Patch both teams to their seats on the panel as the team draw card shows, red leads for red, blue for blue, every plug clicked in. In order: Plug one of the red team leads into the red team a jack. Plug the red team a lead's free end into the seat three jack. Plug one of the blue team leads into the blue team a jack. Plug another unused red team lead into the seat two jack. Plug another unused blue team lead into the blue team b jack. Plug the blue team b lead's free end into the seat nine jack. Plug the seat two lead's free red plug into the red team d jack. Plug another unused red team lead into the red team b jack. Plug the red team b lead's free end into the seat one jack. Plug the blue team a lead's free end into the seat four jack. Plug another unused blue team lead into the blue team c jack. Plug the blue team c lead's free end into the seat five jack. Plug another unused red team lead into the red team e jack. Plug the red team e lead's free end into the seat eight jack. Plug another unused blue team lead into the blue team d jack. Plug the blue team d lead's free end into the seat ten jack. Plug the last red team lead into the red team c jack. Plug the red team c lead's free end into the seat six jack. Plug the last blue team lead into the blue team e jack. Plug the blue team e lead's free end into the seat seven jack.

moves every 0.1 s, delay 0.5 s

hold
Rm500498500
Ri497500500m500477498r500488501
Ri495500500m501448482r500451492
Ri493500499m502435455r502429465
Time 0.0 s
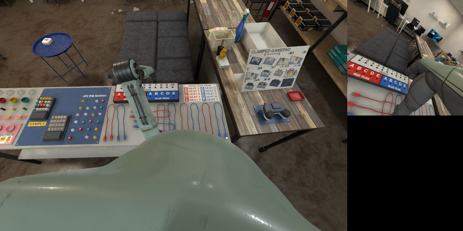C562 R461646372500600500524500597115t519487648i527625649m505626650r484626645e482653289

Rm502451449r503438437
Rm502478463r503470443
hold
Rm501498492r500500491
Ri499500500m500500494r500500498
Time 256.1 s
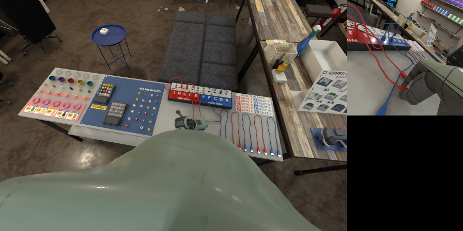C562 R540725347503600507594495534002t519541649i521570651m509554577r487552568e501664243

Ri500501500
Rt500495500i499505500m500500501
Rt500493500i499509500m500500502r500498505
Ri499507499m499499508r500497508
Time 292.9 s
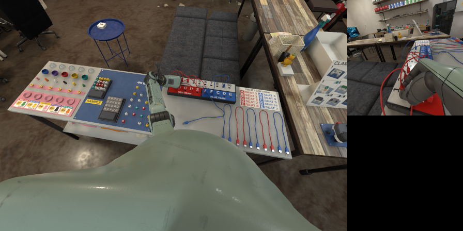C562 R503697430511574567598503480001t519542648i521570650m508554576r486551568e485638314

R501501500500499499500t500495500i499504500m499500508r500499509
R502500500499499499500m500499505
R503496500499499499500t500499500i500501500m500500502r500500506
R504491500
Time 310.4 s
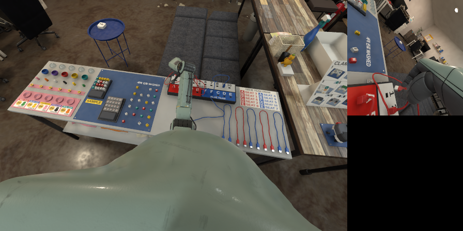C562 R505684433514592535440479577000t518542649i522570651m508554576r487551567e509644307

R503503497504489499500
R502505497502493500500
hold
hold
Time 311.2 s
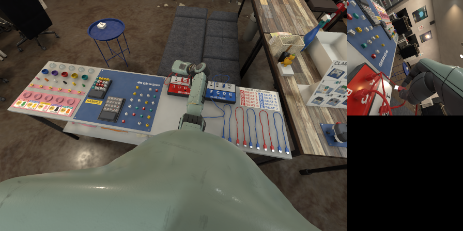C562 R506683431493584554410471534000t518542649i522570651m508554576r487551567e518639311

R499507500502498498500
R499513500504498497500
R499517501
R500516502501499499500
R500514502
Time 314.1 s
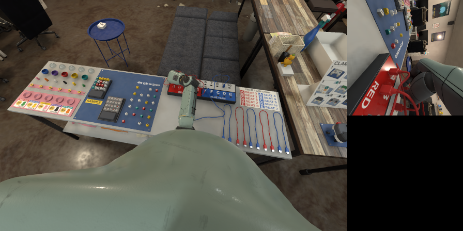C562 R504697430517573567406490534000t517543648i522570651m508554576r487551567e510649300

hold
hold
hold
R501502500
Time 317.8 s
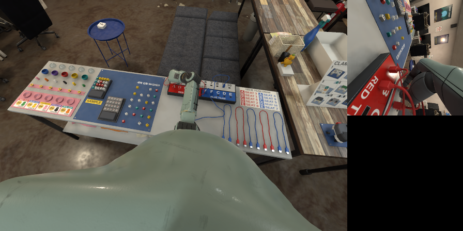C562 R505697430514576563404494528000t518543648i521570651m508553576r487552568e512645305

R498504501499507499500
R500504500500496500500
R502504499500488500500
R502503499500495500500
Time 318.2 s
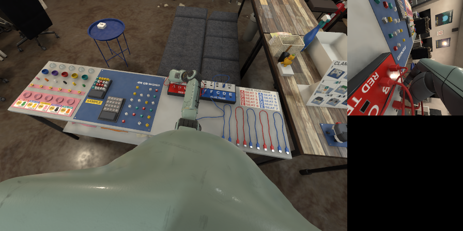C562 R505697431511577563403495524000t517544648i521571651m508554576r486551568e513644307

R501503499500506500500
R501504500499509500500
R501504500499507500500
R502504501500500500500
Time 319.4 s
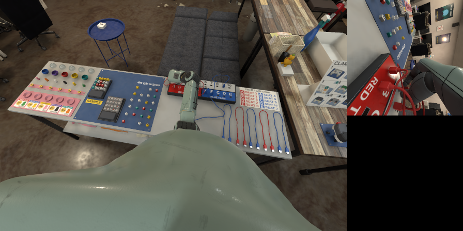C562 R504697430514577562404495528000t516545648i521571651m508554575r486551568e512645306

R502507501498501504500i510452472
R503507501496496502500t511543477
R502509500501496498500
R500510499507498494500
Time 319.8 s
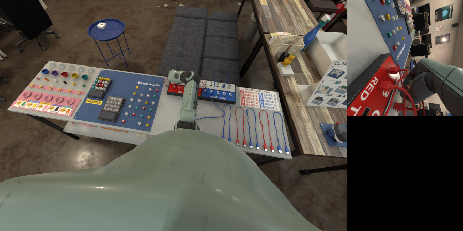C562 R504697430513577562404494528000t515545648i521571651m508554575r486551568e512645306

R499510500503497493500
R499509502495496495500
R500509503494502501500
R501509502497507507500
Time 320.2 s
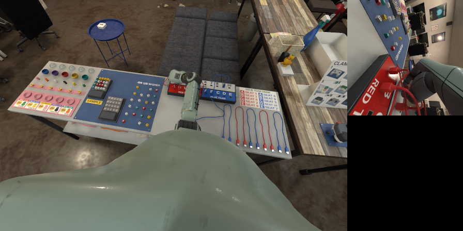C562 R505698431509579561405489530000t514547647i522572651m508554575r486551568e513644307

R501509501499504505500
R501509501500498500500
R500509501500497498500
hold
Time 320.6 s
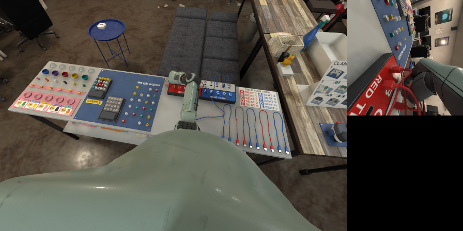C562 R504698431513576564403495525000t514548647i521573651m508554575r486551568e512644307

R500509501
R501509501
Rt511540479
R501507501t509530486i507461481m500500502r501499502
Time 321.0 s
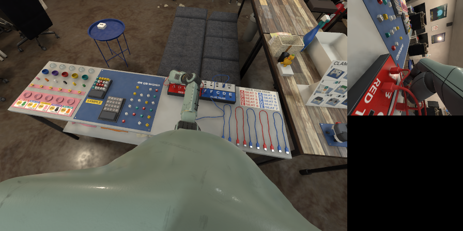C562 R504698431511577563405489529000t513548647i521573651m508554575r486551568e513645306

R500505501t507508497i502484494m500498508r501499506
R500504500500499499500t506491501i500501498m500496510r501496509
R500503499502498497500t506490502i499503499m500499510r500497509
R500502499507497495500t506490502i500504500r500499506
R500499500511496493500t503493501i499504500m500501504r500501504
R500494500512495492500t503494501i500501500
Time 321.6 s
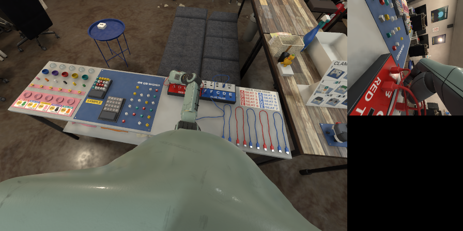C562 R505698430511577563405490529000t514548647i521572651m508554576r486551568e513645306

R500489501512495492500
R500486501509497494500t501499500
R500486501505498497500
R500491501503499499500t499502500
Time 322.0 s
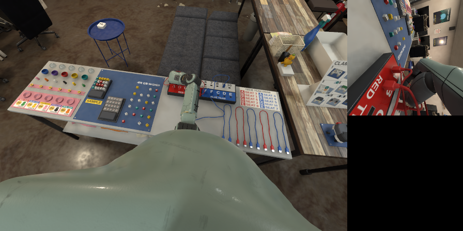C562 R504698430512573567404493525006t519539648i521575650m508552587r487548578e512646303

R500498500t498503500
hold
hold
hold
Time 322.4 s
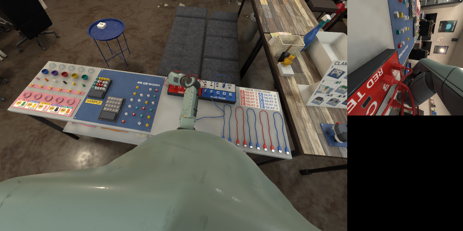C562 R505693431515559580402501518012t522533649i521576650m508552589r487549580e511649298

hold
Rt499504500i500497500
Rt499506500i500495500
hold
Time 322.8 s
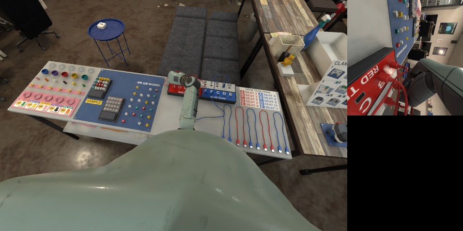C562 R505691431515557581402501518009t520536649i521576650m508552589r487549580e511650298

Rt500505500i501495500
Rt501506498i501495498r500500499
Rt502519493i503482493m500500497r500500497
Rt500501500i500499500m500500501r500499500
Rt501508498i501492498m500500499r500500499
Rt503521492i504480492m500500497r500500497
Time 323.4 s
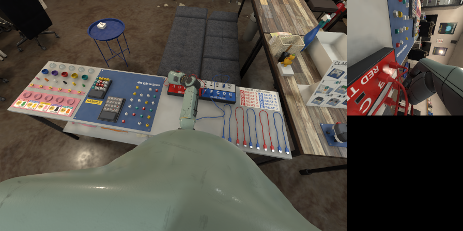C562 R505692431515557581402501518002t519541649i521572650m508552589r487549580e511650298

Rt504534484i506468484
Rt503528487i505472487m500500496r500500496
Rt503526489i504474488m500500496r500500497
R500502499t503523491i504477490m500500496r500500497
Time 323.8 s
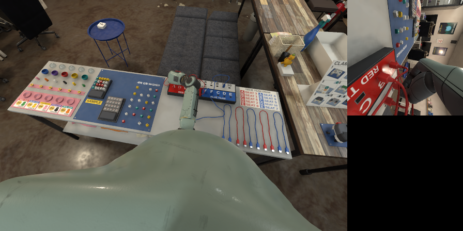C562 R505692431515557581402501518000t520546648i522568649m508552588r487549578e511650298

R500504499t503521492i504479491m500500496r500501497
R501506500t502518493i503481493m500500496r500501497
R501508499t502516494i503484494r500501497
R501511499t502514495i502485495m500500497r500501497
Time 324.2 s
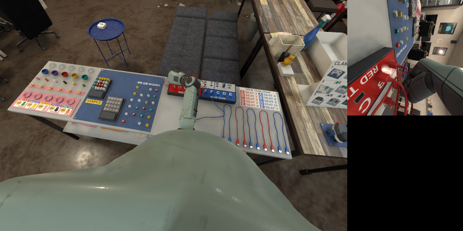C562 R505691431515557581402501518000t520548648i523567649m508552585r487549575e511650298

R501513499t502512496i502487495m500501497
R501515499t503510497i502488496r499501498
R502516499t504508498i502488496r499502499
R502515499i502488496m500501499
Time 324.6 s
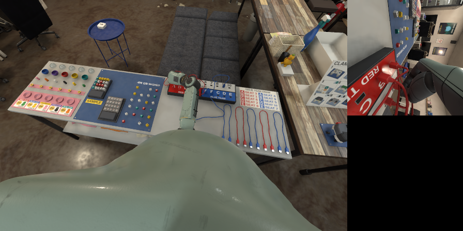C562 R505692431515557581402500518000t519548648i522567649m508553580r487549571e511650298

R502515499
hold
Rt504507498i502489497
hold
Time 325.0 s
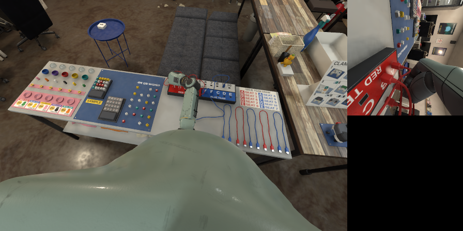C562 R505693431515556581402500518000t516549647i521569650m508553576r487550568e511650299

hold
R500509499t504505499i501491497m500499501r500499501
R500506499t504498500i501498498m500498504r501498505
R500503500t503490501i499505500m500500507r501497510
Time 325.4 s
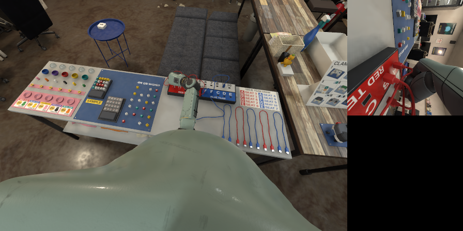C562 R505694432515556582402500518000t516548647i521569650m508554575r486552568e511650299

R500501500t503488501i499508500m500499508r500499508
R500498500t501488501i499508501r500499507
R500494499t500494500i499505500m500500503r500499504
R499490496t500498500i500501500m499500503
R498487492
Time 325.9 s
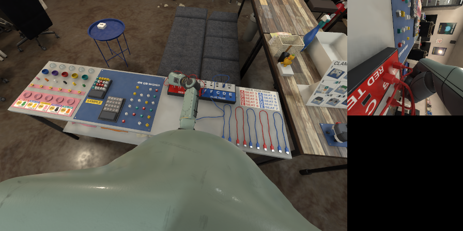C562 R505694431515556581402500518000t517547648i521570650m508553577r486551569e511650299

R497482486m500500503
R496476481m500500503
R495470475
R496467471499501501500
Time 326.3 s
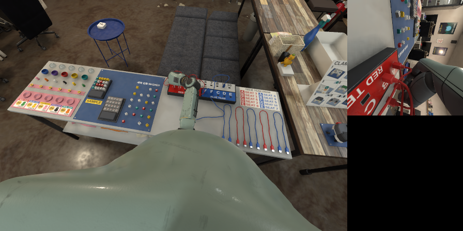C562 R505693431515557581402501518012t519534649i520578650m508553585r487549579e511650298

R503470467494505504500m500500501
R511476465489509508500
R516485467486511511500
R518494470484513512500
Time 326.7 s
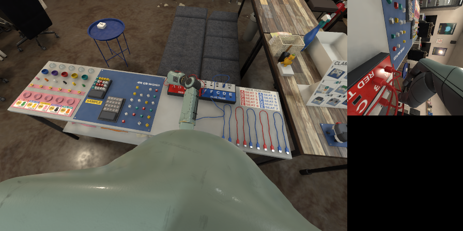C562 R503685425515557581402501518012t519534649i521578650m508553588r487548580e510653292

R518499472483513512500
R517502474483513512500
R517503476483514512500
R517503476483514512500
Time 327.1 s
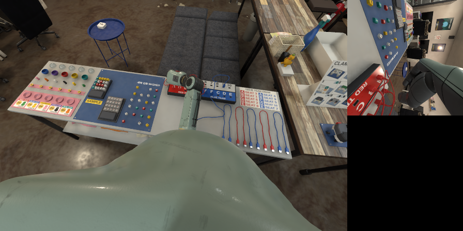C562 R505672410517565574403496525012t519534649i521578650m508552589r487548580e509657282

R516503476484513512500
R516503477484513512500
R517504477483513512500
R518505476483513511500
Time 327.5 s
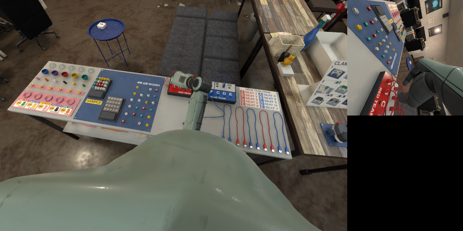C562 R512672396515583553412487545012t519534649i521578650m508552590r487548580e511658279

R518505474483513511500
R519505473484513512500
R520504472485512511500
R520504471486511510500
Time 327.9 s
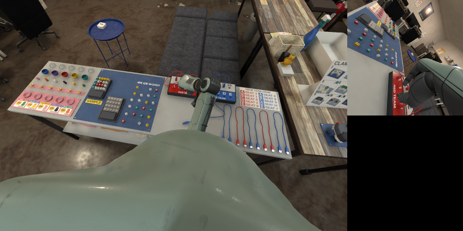C562 R519674384507596528426486566012t519534649i521578650m508552590r487548580e513658278

R518502473489508507500
R514501478493505504500
R507500487496502502500
hold
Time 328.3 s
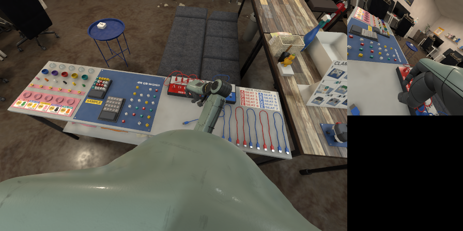C562 R526676371492600504444492582012t519535649i521578650m508552590r487548580e517658278

hold
hold
R500501500
R500505500e500505500
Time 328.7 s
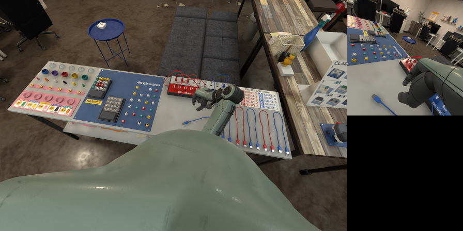C562 R534677358479597490456500590012t519534649i521578650m508552590r487548580e520658274

R500513500e500513500
R500520500e500519499
R500522500e500521499
R500519500e500521500
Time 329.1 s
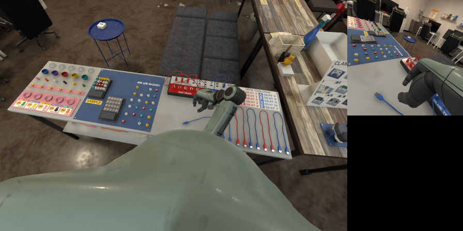C562 R534677358479597489455501590012t519535649i521578650m508552590r487548580e520658275

R500512500e501515501
hold
hold
hold
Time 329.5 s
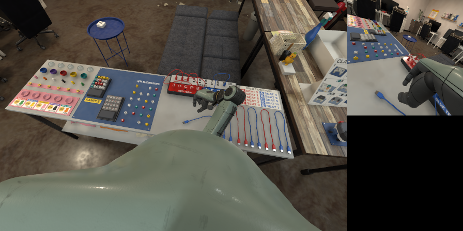C562 R534678358479597489455501590012t519535649i521578650m508552590r487548580e520659274

R500501500
hold
R498502499500500501500
R493508494498500504500
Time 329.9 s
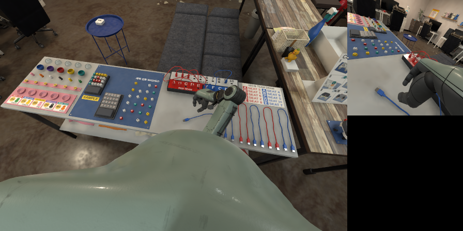C562 R534677358479597489455501590012t519535649i521578650m508552590r487548580e520658275

R488515490496500508500
R485519488494500513500
R483522487493501515500
R485523488493501515500
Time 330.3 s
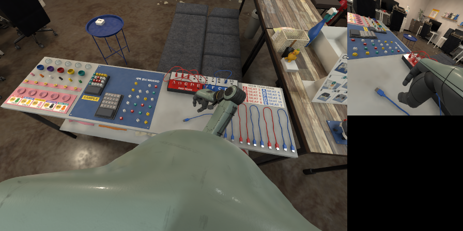C562 R534677358479597489455501590012t519535649i521578650m508552590r487548580e520658275

R488522490494500513500
R492521493496500509500
R496520497497500505500
R499515499
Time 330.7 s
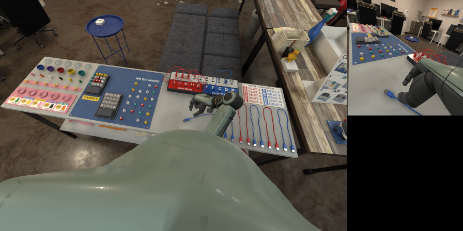C562 R528684353464592482455500590012t519535649i521578650m508552590r487548580e519659272

R500509500
R500505500
hold
Rt498500500
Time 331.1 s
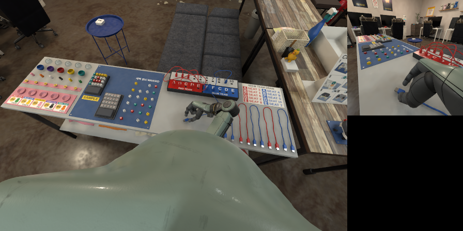C562 R522693349449582475456500590012t519535649i521578650m508552590r487548580e518660269

hold
Rt498502500i500497500
Rt498505500i500495500
Ri500494500
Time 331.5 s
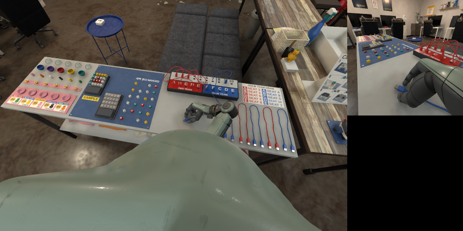C562 R522696349449582474456500590011t521535649i521578650m508552590r487548580e518660270

Rt499505500i501494500
Rt498506500i501494500
Rt498506500i501494500
Rt498507499i501494500
Rt498506498i500495499r500500499
Rt498512496i501491496m500500497r500500497
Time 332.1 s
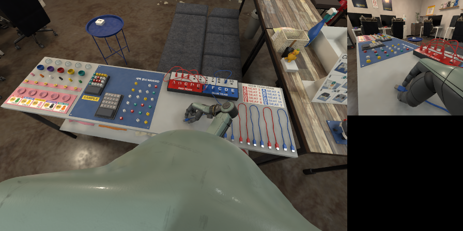C562 R522696349449582474456500590008t521536649i521573650m508552590r487548580e518660270

Rt499517494i502486494m500499496r500500496
hold
Rt499517495i503485495m500500496r500500496
Rm500500496
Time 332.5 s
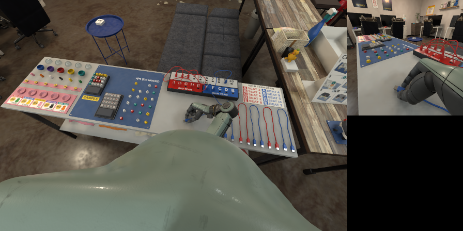C562 R522696349449582474456501590004t522538650i522569651m508552590r487548580e518660270

Rm500500496r500500497
Rm500500496r500501497
hold
Rm500500496r500501497
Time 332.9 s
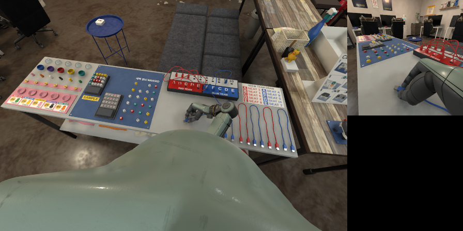C562 R522696349449582474456500590001t522540649i522568650m508552586r487548576e518660270

R499499500
R499492500m500501497r500501497
R499482501502500500500t500515496i501486495m500501498
R500471502504498498500t502510497i501490496r500501498
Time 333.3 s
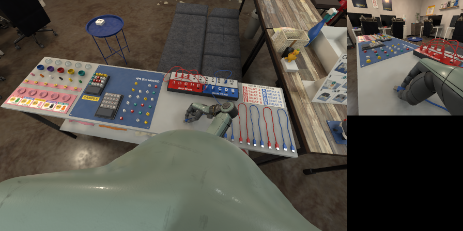C562 R522696349449582474456500590001t522540649i523568651m508552581r487549572e518660270

R501466507507495496500t502507498i500493497m500501499r500501499
R503464519510493495500t503508498i501491497m500501500
R505465531513491493500t502509498
R507470539516490492500t502508498i501492498r500500501
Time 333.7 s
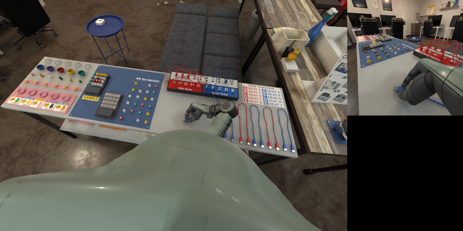C562 R522694349449582475456500590001t519541649i523568651m508553577r487550569e518660269

R507475542517489491500t501509498i501491497
R507479543518488491500t502510497i502489496
R507482543519489490500t502512497i502488496r500501499
R508486542519489490500t502513496i502487496
